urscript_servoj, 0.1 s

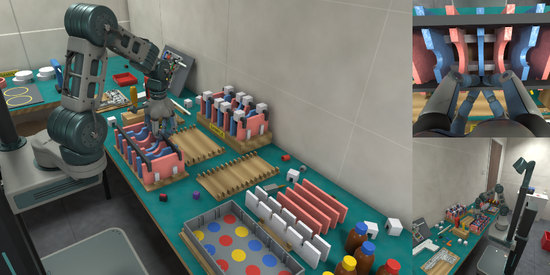R joints 74 -98 15 120 -1 44 -18, 411 -16 98, 1 2 -100, 73 68 2, 13, tips 0 -17 156, 17 0 156, 0 15 156, -16 0 156. Torso joints 531. Base. Camera -9 -923 699, 48 70 -53, 83 -56 1
servoj([1.2841, -1.7075, 0.2648, 2.0916, -0.0228, 0.7654, -0.3078])
rq_move(235)
set_thumb([0.000, -0.017, 0.156])
set_index([0.017, 0.000, 0.156])
set_middle([0.000, 0.015, 0.156])
set_ring([-0.016, 0.000, 0.156])
set_torso([0.531])
set_base([0.000, 0.000, 0.0000])

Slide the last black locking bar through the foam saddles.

servoj([1.2800, -1.7044, 0.2756, 2.0898, -0.0225, 0.7660, -0.3079])
rq_move(254)
set_thumb([0.000, -0.013, 0.154])
set_index([0.011, -0.001, 0.154])
set_middle([0.001, 0.010, 0.154])
set_ring([-0.011, -0.001, 0.153])
set_base([0.000, 0.000, 0.0005])
